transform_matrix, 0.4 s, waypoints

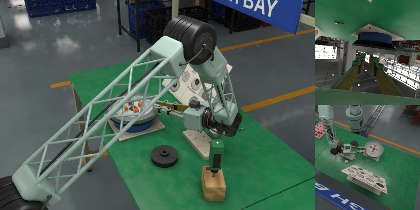R 507 -626 120, 86 50 -13, -50 87 1, 18. Camera -592 -102 913, 76 -36 -54, -43 -90 -1
matrix: -0.113 -0.501 0.858 0.507 -0.057 0.865 0.498 -0.626 -0.992 0.008 -0.126 0.120; gripper: 0.018

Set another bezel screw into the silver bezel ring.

matrix: 0.001 -0.615 0.789 0.513 -0.435 0.710 0.554 -0.637 -0.901 -0.343 -0.267 0.153; gripper: 0.034
